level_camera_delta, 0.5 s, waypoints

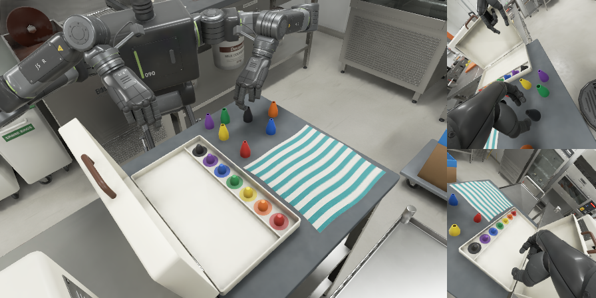R -211 427 515, 0 100 0, 73 0 -68, 21, tips 15 22 124, 15 72 125, 6 43 74, -10 40 66, -21 39 59. L 32 533 718, -1 100 0, 58 0 81, 35, tips 15 -22 124, 24 -72 125, 7 -72 125, -10 -40 66, -22 -39 59. Base. Camera 1508, -6 72 70, 100 8 0

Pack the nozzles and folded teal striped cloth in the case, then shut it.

R500500500500500500501t500500500i500501500m500500500r500500499l500500500 L500533500500500500483t500492501i500510501m500510500r500500501l500500500 B500500500
